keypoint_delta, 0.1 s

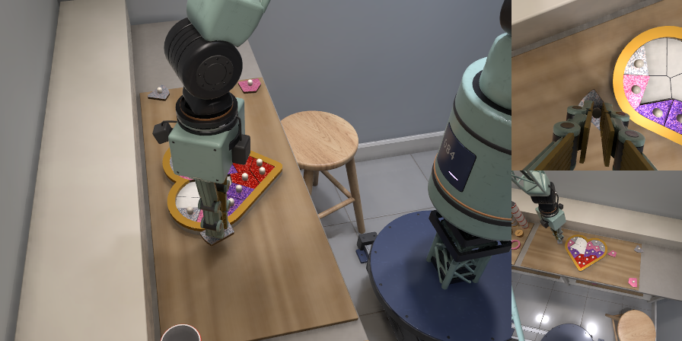R -75 700 588, -1 100 0, 27 1 96, 12. Base. Camera 783, -1 70 72, 100 1 0

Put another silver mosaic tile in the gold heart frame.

R479490533501500513501500488 B500500500
